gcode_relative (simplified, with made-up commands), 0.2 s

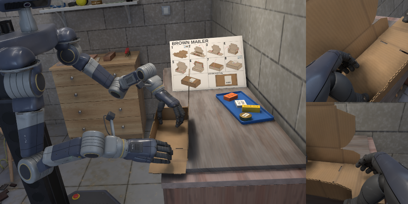R 501 -250 875, 34 59 -73, 94 -23 25, 78, tips 15 0 124, 21 94 125, 4 93 125, -13 93 122, -28 95 107. L 546 -46 874, -6 -20 -98, -91 42 -3, 62, tips 15 -9 125, 21 -86 126, 4 -85 126, -12 -86 122, -28 -88 109. Base. Camera 570 -968 1390, -8 91 -41, 99 5 -9

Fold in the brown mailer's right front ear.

T1 G91 G1 X12.2 Y2.0 Z2.0 A1.0 B0.3 C-4.4 S78.6
T2 G91 G1 X1.2 Y0.0 Z-18.8 A0.0 B0.0 C0.0 S62.1
